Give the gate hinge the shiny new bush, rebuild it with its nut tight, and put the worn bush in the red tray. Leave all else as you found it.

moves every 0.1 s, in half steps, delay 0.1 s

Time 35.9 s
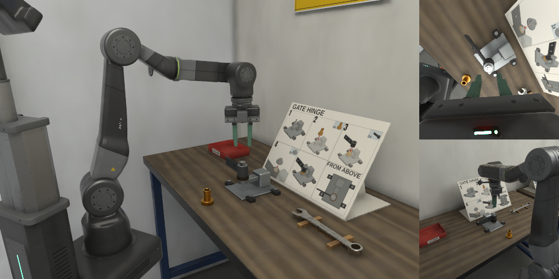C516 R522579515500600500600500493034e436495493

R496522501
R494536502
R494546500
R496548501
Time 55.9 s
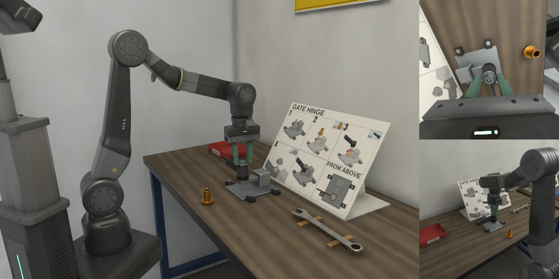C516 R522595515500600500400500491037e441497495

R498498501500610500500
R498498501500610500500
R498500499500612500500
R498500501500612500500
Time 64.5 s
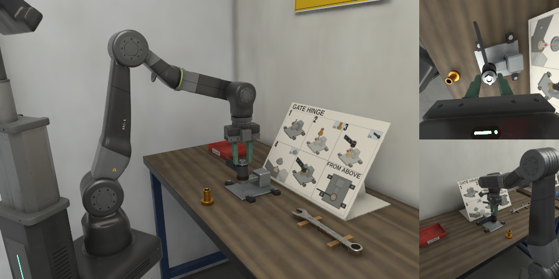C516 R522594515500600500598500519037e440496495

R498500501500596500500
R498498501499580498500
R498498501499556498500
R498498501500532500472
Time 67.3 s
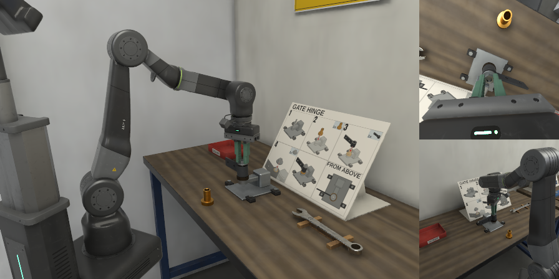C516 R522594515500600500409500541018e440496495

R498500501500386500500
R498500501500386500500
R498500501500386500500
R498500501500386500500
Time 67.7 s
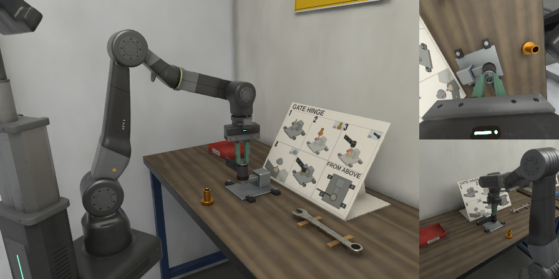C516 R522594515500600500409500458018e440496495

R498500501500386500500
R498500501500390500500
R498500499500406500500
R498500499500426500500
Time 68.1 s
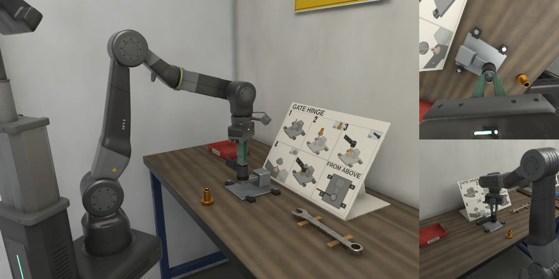C516 R522594515500600500466500406018e440496495

R498496501500458500500
R498492501
R498492501
R498496499500500500500
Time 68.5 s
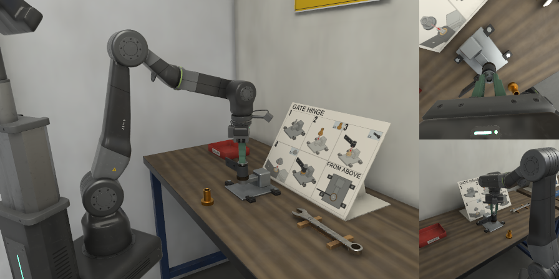C516 R522593515500600500485500401018e440496495

hold
hold
R498482501
R497464497500502500500
R491460482500508500500
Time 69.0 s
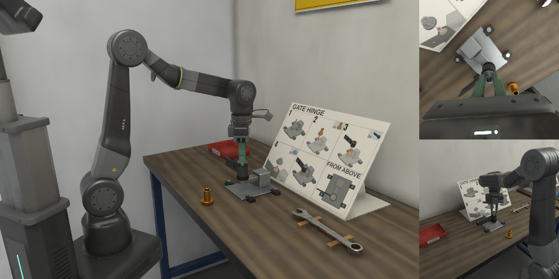C516 R522590514500600500485500401018e439496494

R481472462500516500500
R471510436500528500500
R463546417500536500500
R461566407500540500500
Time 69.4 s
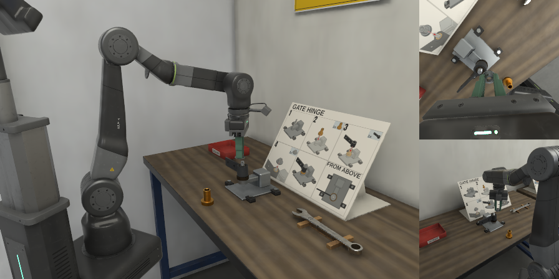C516 R518589504500600501469500405018e433494489

R461570407498540499500
R468574424498534499500
R476578447498524501500
R485580471498512501500
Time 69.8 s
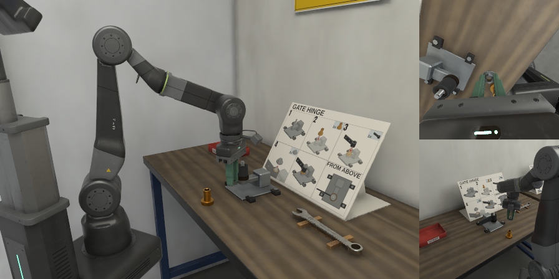C516 R511603487500600501446500416018e433494486

R495574491
R498554501
R498532501
R498512501
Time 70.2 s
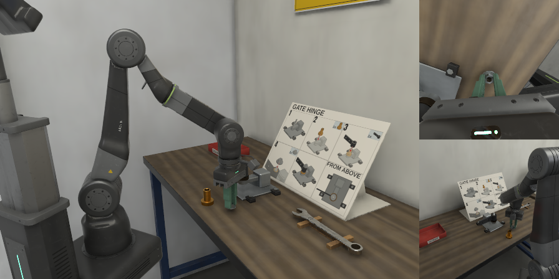C516 R510619484499600500442499419018e442496487

hold
hold
R498500501500500500516
hold
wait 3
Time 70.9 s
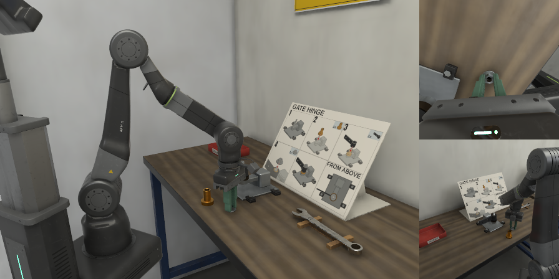C516 R509620483500600500442500418024e444497488

hold
R498492501
R498476501
R498454501
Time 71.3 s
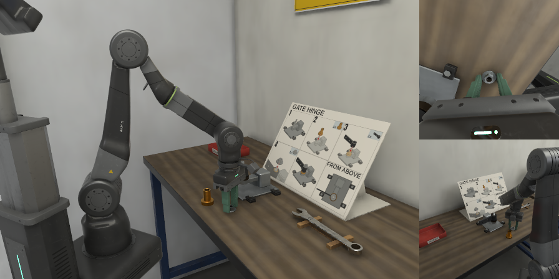C516 R509619483500600500442500418034e442496487

R499430502500502500500
R503418510500504500522
R506418521500508500500
R516426539500516500500
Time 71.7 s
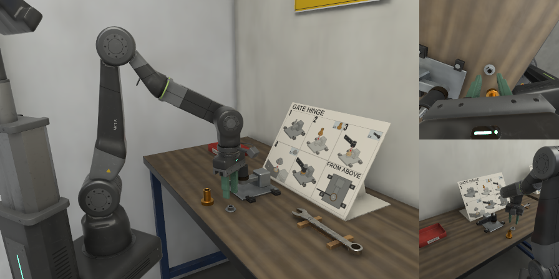C516 R510604485500600500440500420034e432494486

R525432564500528500500
R533444586500536500500
R539456597500542500500
R538480593501540502500
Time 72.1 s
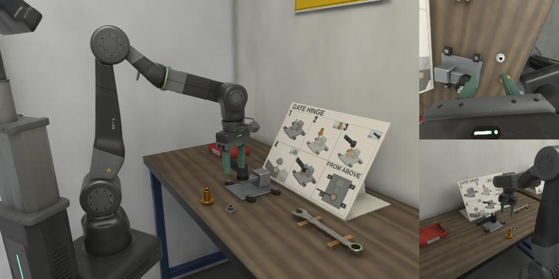C516 R515591497500600500426500432056e431494488

R529508579502534501500
R520536555502524499500
R507556523
R499558504
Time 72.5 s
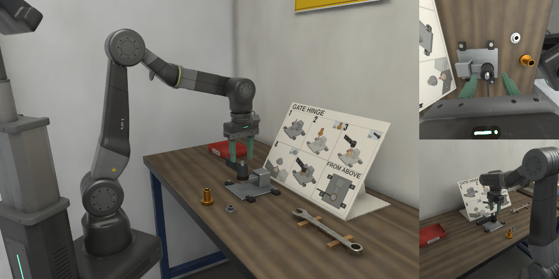C516 R522592514500600500412499453056e439496494

R498542499
R498524499500500500460
R498510499500500500460
R498502499500500500460
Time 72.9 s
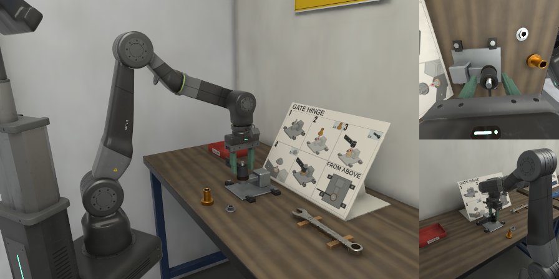C516 R522602515499600500411500454056e444498496

hold
R498498501499500498460
R498498501500500500463
hold
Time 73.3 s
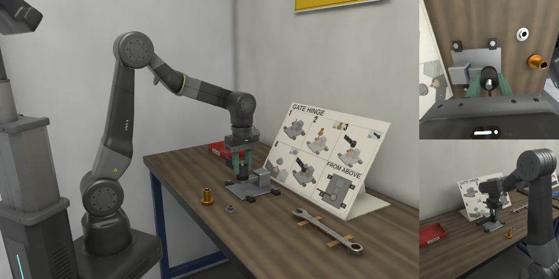C516 R522602515500600500411500454037e444498496

hold
hold
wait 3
R498484501
R498466501
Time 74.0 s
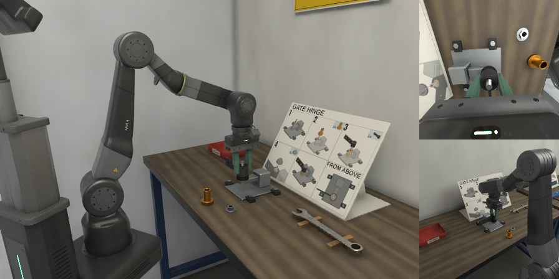C516 R522602515499600500411499454036e443498496

R498450501
R498440499
R496434499
R490440501
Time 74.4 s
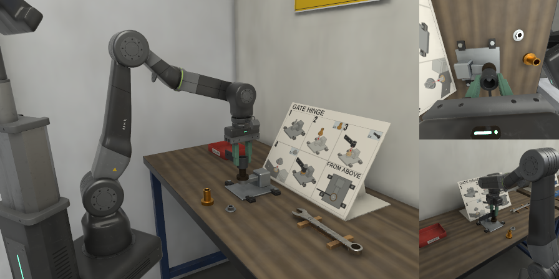C516 R522591515500600500411499454036e439496494

R467462508
R441492513
R418522520502500501500
R406544521
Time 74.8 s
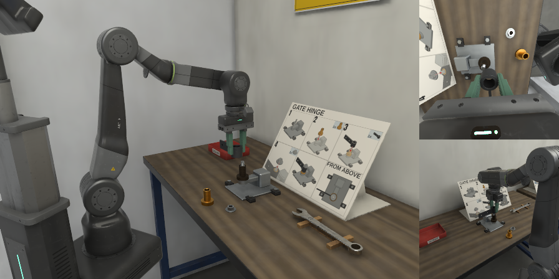C516 R513586517500600500411500454036e429494491

R404556520502500501500
R409562518
R436570515503500503500
R463574509
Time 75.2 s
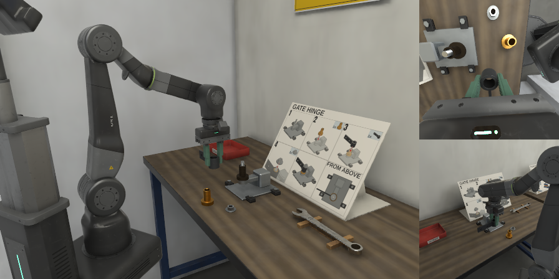C516 R493600521499600501411500454036e422492489

R486572502
R496564499
R498546501
R498526501
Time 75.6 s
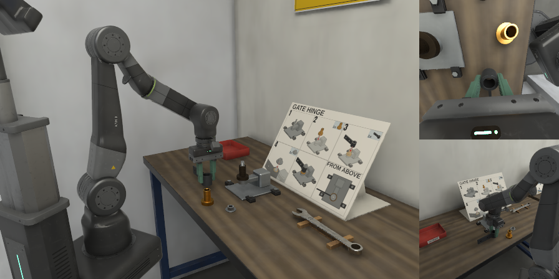C516 R491615521498600501411499454036e430494495

R498508501
hold
hold
R498500499502500499520
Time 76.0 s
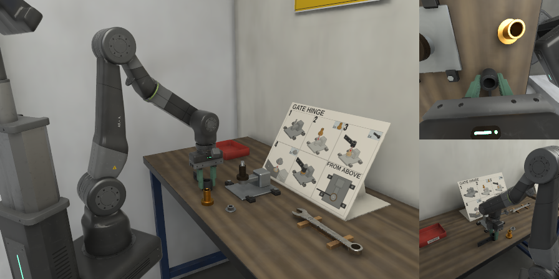C516 R491618521498600502411499454036e431494496

hold
R500498500
hold
hold
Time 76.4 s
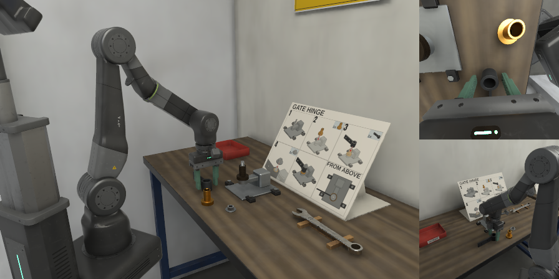C516 R491618521498600502411499454056e430494495

hold
R498490499
R498474501
R502450499500502500500
R506428498500508500500
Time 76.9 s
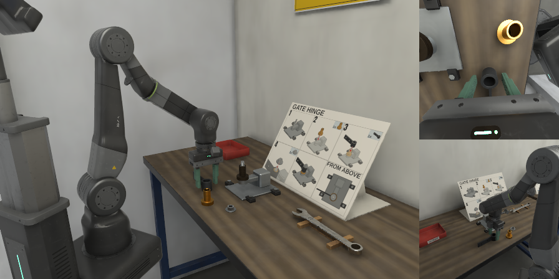C516 R491614521498600502411499454056e427493493

R517418495502526501490
R537420491504552501500
R559432487507576502500
R573446485511596501500
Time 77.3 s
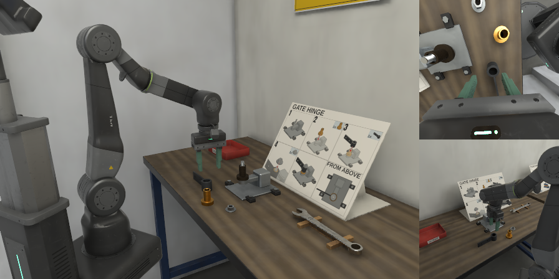C516 R497597520499600506402500481046e423492488

R580456483510606499500
R584458482509608495500
R576478482508598493500
R562510484507582494500
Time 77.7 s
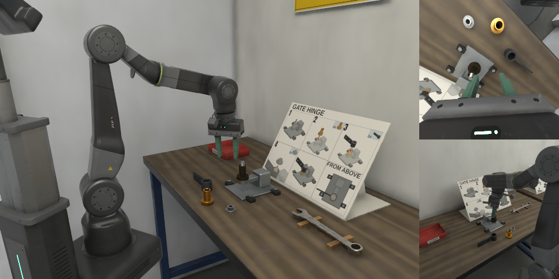C516 R512588517506599511412499548046e427493489

R541540490503556495500
R518562497501526498500
R502562499
R498546501
